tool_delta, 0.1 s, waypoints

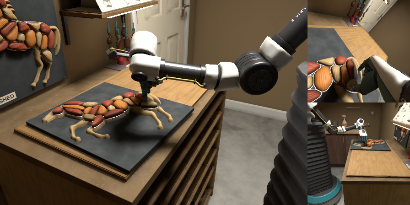R -29 398 803, 0 100 0, 16 0 99, 26, tips 15 18 125, 15 75 125, 7 43 74, -10 40 66, -22 39 59. Base. Camera 471, -1 47 88, 100 1 0

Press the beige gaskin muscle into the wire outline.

R501505520500500500499t500500500i500499500m500501499r500500499l501500499 B500500500
